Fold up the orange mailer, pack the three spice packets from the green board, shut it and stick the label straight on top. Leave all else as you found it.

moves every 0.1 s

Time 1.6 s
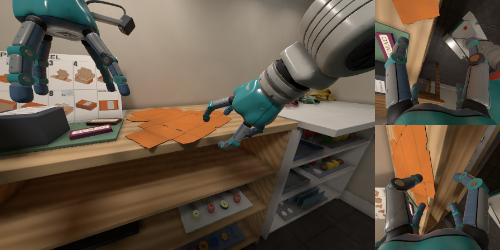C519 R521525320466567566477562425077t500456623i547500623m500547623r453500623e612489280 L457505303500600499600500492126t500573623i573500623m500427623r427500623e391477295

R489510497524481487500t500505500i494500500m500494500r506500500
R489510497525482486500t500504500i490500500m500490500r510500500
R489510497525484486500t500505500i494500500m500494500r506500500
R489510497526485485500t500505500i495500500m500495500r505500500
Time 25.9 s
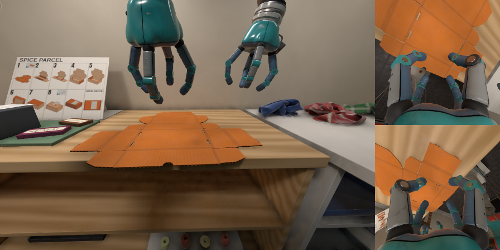C519 R537501336480598502475497403060t500464623i537500623m500537623r464500623e601461287 L489505315503593537517463591059t500536623i536500623m500464623r464500623e417464304

R501499499 B497562523
B497564514
R501498499 B497566507
B496567506
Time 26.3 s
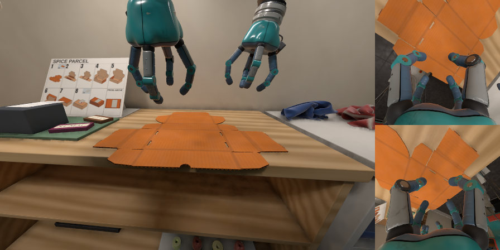C520 R537501336480598502475496403060t500464623i537500623m500537623r464500623e601461286 L489505315503593537517463591059t500536623i536500623m500464623r464500623e416464304

B495567510
B495566519
hold
hold
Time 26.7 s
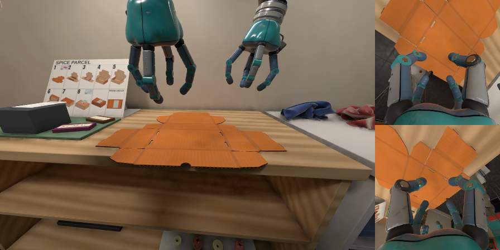C519 R537501336479598502475497403060t500464623i537500623m500537623r464500623e601461287 L489505315503593537517463591059t500536623i536500623m500464623r464500623e416464305

hold
hold
R502497497
hold
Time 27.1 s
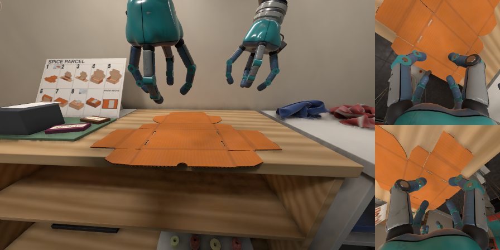C519 R537501336479598502475497403060t500464623i537500623m500537623r464500623e601461286 L489505315503593537517463591059t500536623i536500623m500464623r464500623e416464305

hold
hold
hold
R500500500501499500500 L502500498501501501500 B500500500
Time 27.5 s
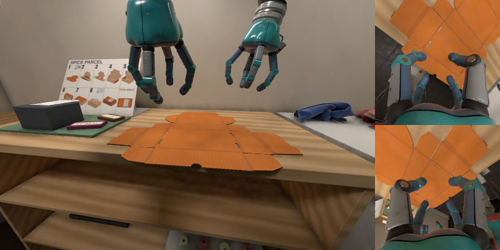C520 R537501336480598502475496403060t500464623i537500623m500537623r464500623e602461286 L489505315503593537516463591059t500536623i536500623m500464623r464500623e417464304

R497507505503492498500 L503505492504507504500
R482519514506482495500 L497512490507512507500
R489529525508477493500 L505518490507516508500
R493535526509473492500 L512517487508518509500
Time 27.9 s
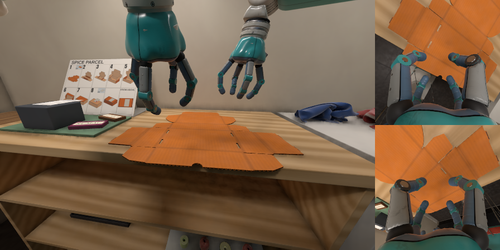C520 R534510342485599505497504400060t500464623i537500623m500537623r464500623e594464289 L490510312502590544534458584059t500536623i536500623m500464623r464500623e419465304

R486533526509471491500 L507515486508517509500
R481535528508470490500 L503516488508516509500
R484535529507471490500 L504518489508516509500
R486532526507473490500 L505519488508516508500
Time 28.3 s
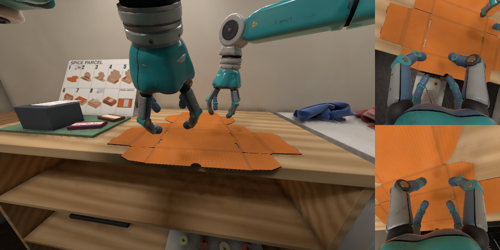C519 R527525355495599512541513410060t500464623i537500623m500537623r464500623e578471294 L493518307503584554560455567059t500536623i536500623m500464623r464500623e425467306

R488525520506478492500 L504524488508516508500
R491519515504484494500 L504531491507514507500
R496514508502491496500 L503537495504509505500
R498510502 L501538500502504502500
